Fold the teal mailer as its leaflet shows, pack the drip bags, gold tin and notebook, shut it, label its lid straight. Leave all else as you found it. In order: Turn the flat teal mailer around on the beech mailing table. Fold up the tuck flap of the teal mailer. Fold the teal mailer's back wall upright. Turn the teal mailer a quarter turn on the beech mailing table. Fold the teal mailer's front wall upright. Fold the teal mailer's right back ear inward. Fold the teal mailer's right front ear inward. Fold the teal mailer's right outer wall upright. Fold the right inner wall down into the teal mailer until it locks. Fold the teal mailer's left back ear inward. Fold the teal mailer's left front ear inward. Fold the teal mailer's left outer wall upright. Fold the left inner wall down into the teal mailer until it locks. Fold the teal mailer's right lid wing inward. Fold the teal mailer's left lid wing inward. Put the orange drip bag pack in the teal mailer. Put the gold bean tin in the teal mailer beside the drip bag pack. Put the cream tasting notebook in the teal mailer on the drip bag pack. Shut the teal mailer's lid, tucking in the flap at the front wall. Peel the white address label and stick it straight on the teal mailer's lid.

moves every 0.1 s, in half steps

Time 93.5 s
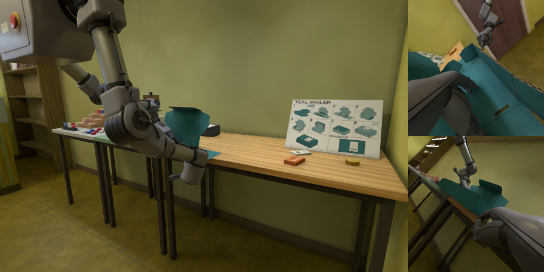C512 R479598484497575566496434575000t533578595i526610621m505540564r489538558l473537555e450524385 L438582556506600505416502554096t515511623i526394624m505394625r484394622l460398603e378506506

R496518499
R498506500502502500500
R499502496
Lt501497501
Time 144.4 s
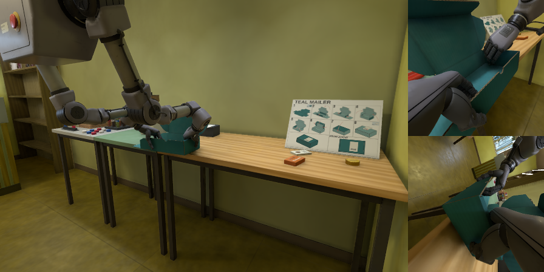C512 R484578534525585547412499548005t516540622i522560624m505560624r488560621l469560609e446520438 L430579540525592470415505447024t516476626i522437625m505437625r487424624l469441609e360525472

R499496498466500523500t500502500i500496499r500498500
R499498496464500520500t499500500i500498500m500499501r500500501
R497498495464500520500t499499500i500499500
R497502493464500520500t499498501i500500501m500500501r500499500
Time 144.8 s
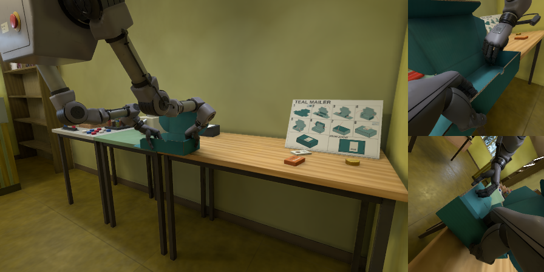C512 R484578533512596525413498548008t515537623i522560625m505560625r488560622l469559609e452513449 L430579540524592470415505447025t516476626i522437625m505437625r487424624l469441609e360525472

R497506493464500520500i500500499
R497508495467500517500t501500500i500500499r500499500
R497508495472502514500t500498501i500499500
R497506495481500510500t500500501i500498500r500499499l500499500
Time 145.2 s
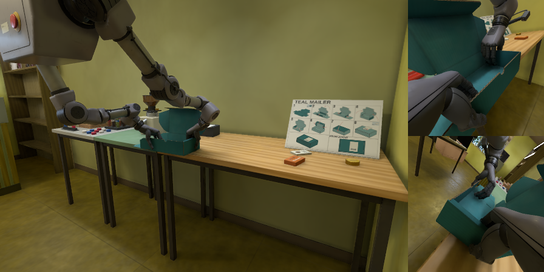C512 R483579532501600504413499549010t515536623i522561625m505561625r488560622l469559609e461501461 L430579540524592470415505447025t516477626i522437625m505437625r487424624l469441609e360525472

R497506493490500508500t501507498i500495499m500497499r500497499
R497504495495500503500t502516494i499491497m500495498r500497499l500498500
Rt502516494i499491497m500495498
Rt500506498i500494498m500497499
Rt501509497i499493498m500496499l500498499
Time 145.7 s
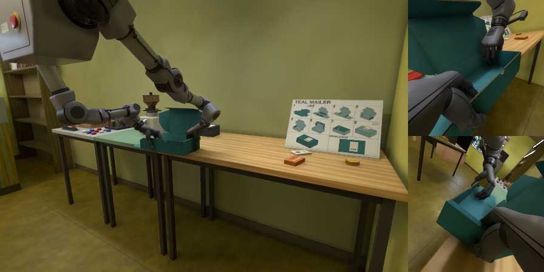C512 R483579532499600501413498549005t515539623i521559625m505559625r488559622l470558610e464493466 L430579540524592470415505447025t516477626i522437625m505437625r487424624l469441609e360525472

Rt502519492i499488496m500494498r500496499l500497499
Rt504529485i499482493m500491496r500495498
Rt504532482i498481491m500490495l500498500
Rt505533482i498480491m500490495r500495498l500498500
Rl500498499
Rl500497499
R499504496l500497499
Rl499498500
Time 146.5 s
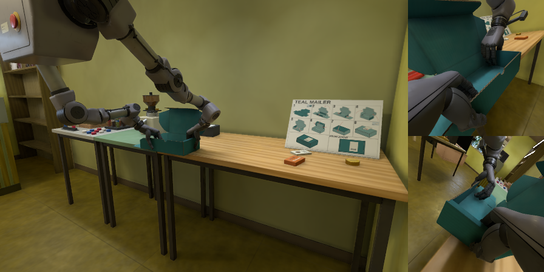C512 R483579531499600501413498549003t515540623i521558625m505558625r488558621l470557609e464493466 L430579540524592470415505447025t516477626i522437625m505437625r487424624l469441609e360525472

hold
hold
R497504493502502500500t502518493i499490496m500495498r500497499l500499500
R496502491502504499500t500499500i500499500m500499500r500499500l500500499
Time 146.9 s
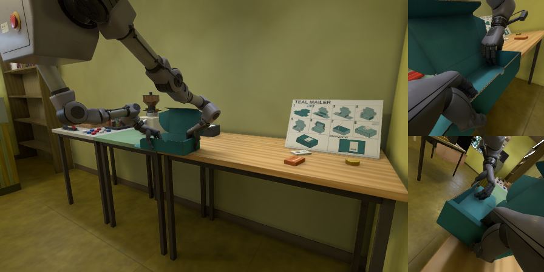C512 R483579532498600502413498549003t515540623i521558625m505558625r488558621l470558609e464494465 L430579540524592470415505447025t516477626i522437625m505437625r487425624l469441609e360525472

R493502486507504496500i500501500m500501500r500501500l500501500
R491500486512504493500t500501500i500499500m500500499r500500499l500499500
R491498486519504488500t500501499i500500499m500500499l500500501
R494498490524502485500r500500499l500501500
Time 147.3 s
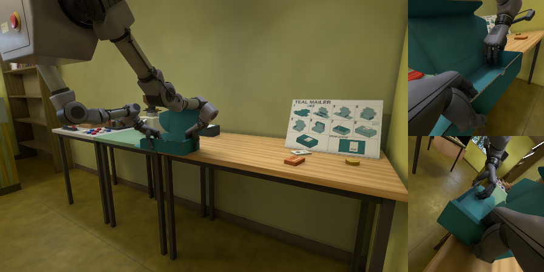C512 R482578530504599510414498551007t515537623i522560625m505560625r488559621l470559610e456508455 L430579540524592469415505447025t515477626i522437625m505437625r487425624l469441609e360525472

R496498493528500484500t500498499i500503499m500503500r500503500l499503500
R497498495531500481500l499503499
R497500497533500481500t500497500i500503500m500503500r500504500
R499500498533500481500t500499500r500502500
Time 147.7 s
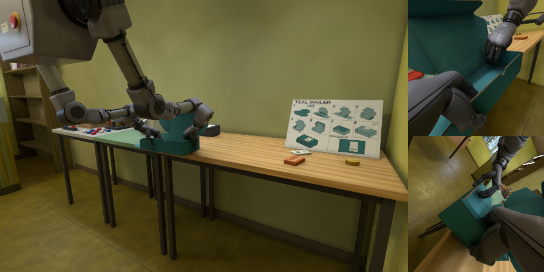C512 R482578530517593531414498551013t515535622i522564625m505563625r488562621l469562609e449517443 L430579540524592469415505447025t515477626i522437625m505437625r487425624l469441609e360525472

R500500498533500481500t500496502i500502501m500501500r500500501l500502500
R499502498531500481500t501502501i500498500m500498500r500496501l500498500
R499504498531500481500t501508498i500495499m500496499
R499504498533500481500t500498501i500497500m500498500r500500499l500502500
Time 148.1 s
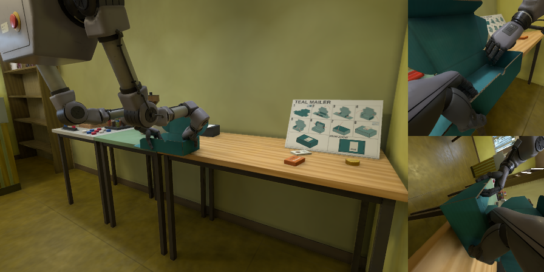C512 R483577532529580552414499550013t515536623i522564625m505563625r488561622l469561609e443522434 L430579540524592469415505447025t515477626i522437625m505437625r487426624l469441609e360525472

R501504496531500483500t500495501i500498500r500502499
R499502498526502484500t500493501r500503499
R499504498520502486500i500498500r500501500
R499504498514500491500t500499500
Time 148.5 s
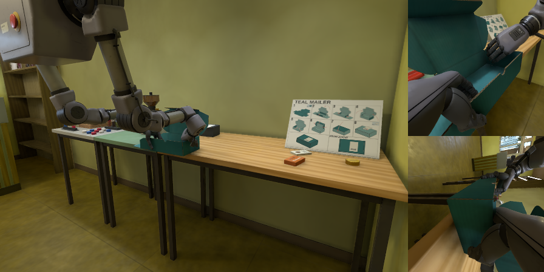C512 R484576532538565566414499551018t515531624i522564626m505563625r488564621l468564609e440525428 L430579540524592470415505447025t515477626i522437625m505437625r487426624l469441609e360525472

hold
Ri500497499
hold
hold
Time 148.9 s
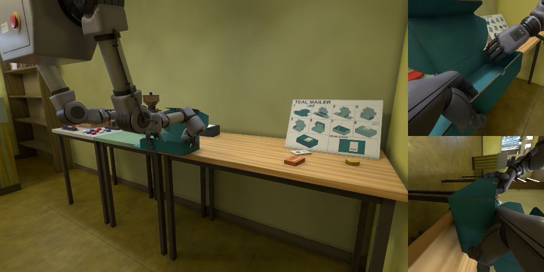C512 R484576533539562568414499551018t515531624i522564626m505563625r488563621l468564609e439525427 L430579540524592469415505447025t515477626i522437625m505437625r487426624l469441609e360525472

Ri500497499m500499500
R498508491t500503499r500497500l501497500
R496508489502502499500t500507498i500495499m500498499r501494500l501494500
R497508487t501508498i500494499m500497499
R497510487t501510497i499493498r500499500
